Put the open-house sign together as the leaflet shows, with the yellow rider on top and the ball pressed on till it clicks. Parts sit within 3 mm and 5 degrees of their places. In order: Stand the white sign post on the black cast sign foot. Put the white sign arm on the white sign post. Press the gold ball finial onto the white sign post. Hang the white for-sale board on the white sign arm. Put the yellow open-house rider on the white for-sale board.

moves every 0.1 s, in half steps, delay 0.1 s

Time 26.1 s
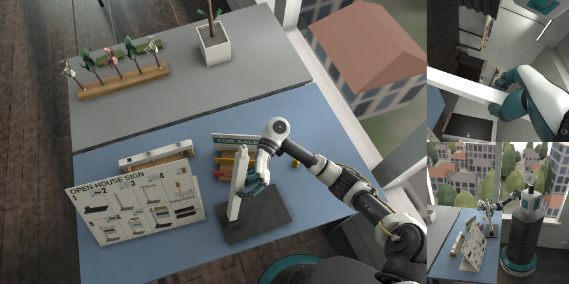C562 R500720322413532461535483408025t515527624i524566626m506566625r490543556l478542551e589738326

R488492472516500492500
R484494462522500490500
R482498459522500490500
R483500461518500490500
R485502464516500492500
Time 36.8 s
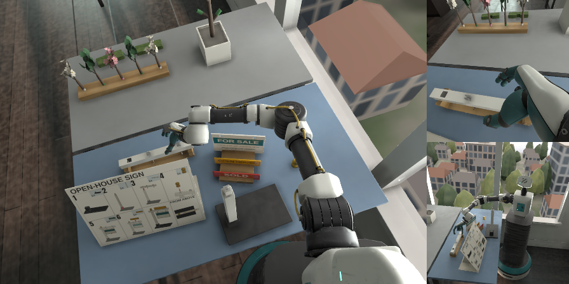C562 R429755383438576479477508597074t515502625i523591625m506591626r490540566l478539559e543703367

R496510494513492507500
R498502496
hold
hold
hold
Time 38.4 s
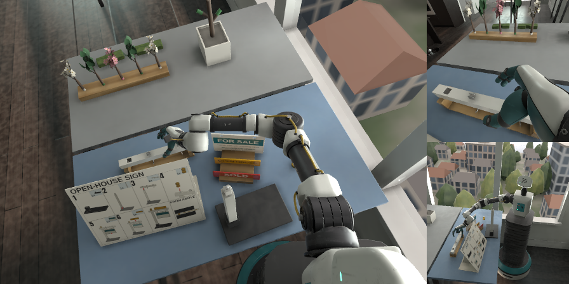C562 R425757381436575481472500596074t515502625i523591625m506591626r490540566l478539559e542709365

hold
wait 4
R496500500500500494500t500511500i500490500m500489500
R492504499499498488500t500505500i500497500m500498499
R486512495499496484500i500496500m500497500
R486518495501496482500t500503500i500496500m500496500
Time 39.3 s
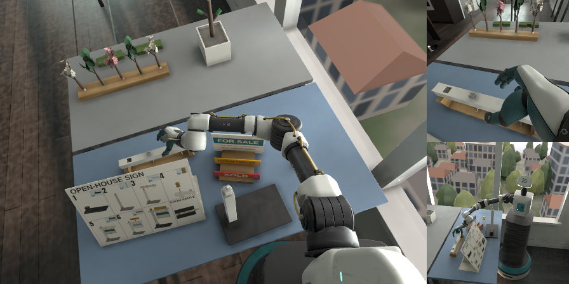C562 R424759382441578480471503596063t515508625i523586625m506587625r490540566l478539559e539713363

R483526493501496482500m500495500
R483532493501496486500m500495500
R487534493499498492500m500499500
R492528495t500510499i500495500m500495499r500500498l501500499
R496516496t500503500i500498500m500498500r500500501l501500500
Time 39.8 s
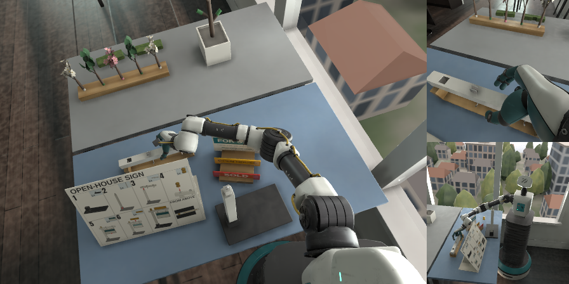C562 R420767380450584478469506595052t515513625i523580625m506580625r490540565l479539559e532721357

Rt500510499i500495499m500495499r500500498l500500499
Rt500496500i500502500m500502500r500500501l500500501
Rl500500502
hold
Rt500505500i500495500m500496501l500500501
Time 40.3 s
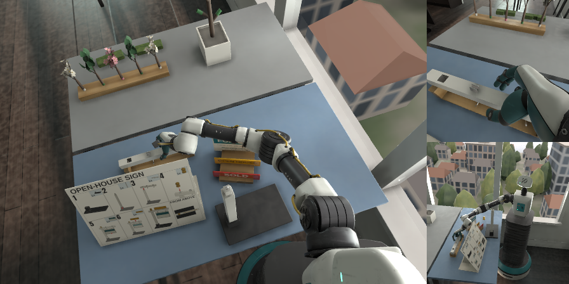C562 R420768380450584479469505595051t515514624i523580625m506580625r490540566l479539560e532722357

Rt500505500i500495500
Rt500505500i500495500
Rt500504500i500495500m500495500
Ri500495500m500494500
Rt500504500i500495500m500494500
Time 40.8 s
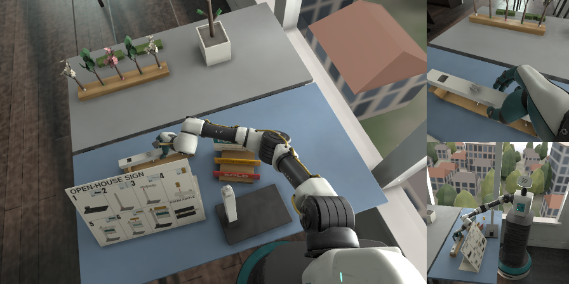C562 R420768380450584479469505595036t515521624i523571625m506572626r490540566l479539560e532722356

Rt500504500i500495500m500494500
Rt500504500i500495500m500494500
Rt500504500i500495500m500494500
Rt499500500i500499500m500499499
Rt500508498i500497499m500496498r500500499l500500499
Rt501516496i499493498m500493497r500500497l500500497
Rt502521494i499491497m500490496
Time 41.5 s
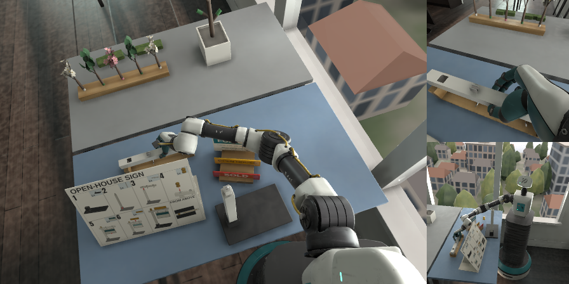C562 R420768381450584479469505595026t515525624i523566625m506566625r490540565l479539559e532722356

Rr500500497
Rt502521494i499491497r500500497l501501498
Rl501501498
R502490498i499491498r500500497l501501498
R504474500r500500497l500500498
R504454504
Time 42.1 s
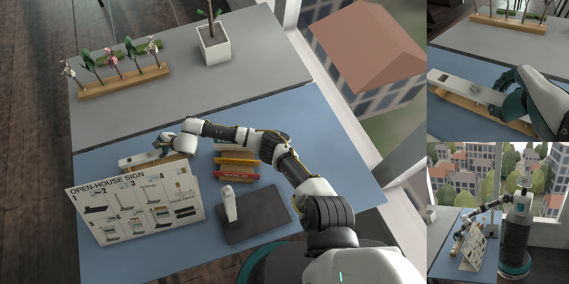C562 R420767380450584478469506595025t516525624i523565625m506565625r490540560l479540555e532721357

R504434506t501519495i499491498m500492498r500501497l500500498
R504430504t500517496i499492498m500493498l500500498
R504436504t501518495m500492497
R504456502t502520494i499490497m499490496r499501499l500501498
R502476500l500501499
